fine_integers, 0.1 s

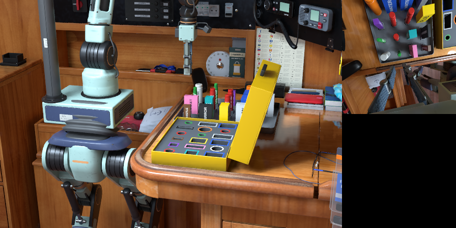R 287 -270 175, 0 1 -100, -100 -9 0, 26. Base. Camera -1704 -760 720, 91 26 -34, 27 -96 -1
28667,-26979,17533,-23128,21177,177,2572,0,0,0

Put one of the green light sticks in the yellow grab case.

28155,-29475,15734,-22281,22124,35,2572,-28,-1,0
